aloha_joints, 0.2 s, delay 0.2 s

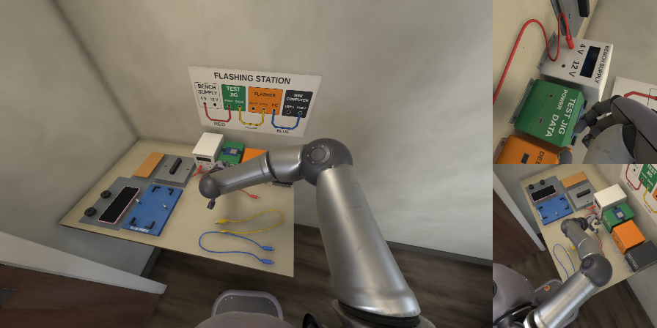R joints 109 -2 56 96 45 71 -120, 539 90 112, 50 -54 -67, 75 66 2, 14, tips 14 21 91, 14 58 91, 6 36 62, -8 34 55. Torso joints 801. Base. Camera 130 4 622, 67 4 -75, 5 -100 0
[1.901, -0.031, 0.969, 1.676, 0.785, 1.242, -2.094, 0.17, 0.014, 0.021, 0.091, 0.014, 0.058, 0.091, 0.006, 0.036, 0.062, -0.008, 0.034, 0.055, 0.801, 0.000, 0.000, 0.000]

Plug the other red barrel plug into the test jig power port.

[1.883, 0.072, 0.955, 1.784, 0.966, 1.571, -1.837, 0.17, 0.014, 0.021, 0.091, 0.014, 0.057, 0.092, 0.006, 0.036, 0.062, -0.008, 0.034, 0.055, 0.801, 0.000, 0.000, 0.000]
